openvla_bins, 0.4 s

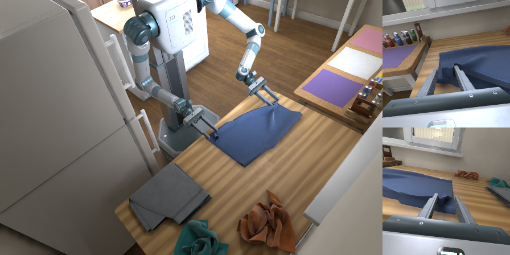R 114 32 1355, 70 63 -35, -72 59 -37, 53. L 488 -150 1442, 68 70 -21, -72 59 -38, 53. Base. Camera 1882, -12 -63 -76

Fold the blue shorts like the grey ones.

104 108 140 138 119 134 114 105 107 141 132 125 130 114 128 128 128
